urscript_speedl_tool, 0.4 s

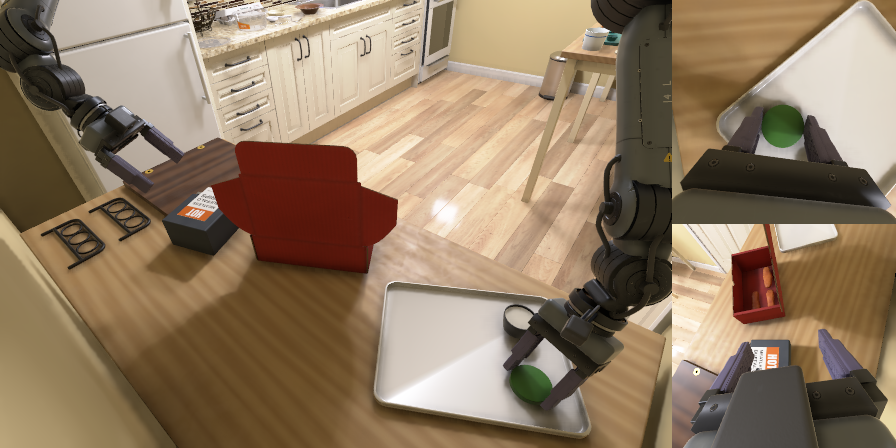R -349 347 597, 68 72 -15, -22 0 -98, 94. L 260 547 270, -44 87 -23, -47 0 88, 58. Base. Camera 1430, -4 64 77, 100 6 0

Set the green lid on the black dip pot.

speedl(in_tool([0.000, 0.000, 0.000, 0.00, 0.00, 0.00]), a=5) # right
rq_move(1) # right
speedl(in_tool([-0.019, 0.017, -0.107, 0.00, 0.00, 0.00]), a=5) # left
rq_move(109) # left
set_base([0.000, 0.000, 0.000])
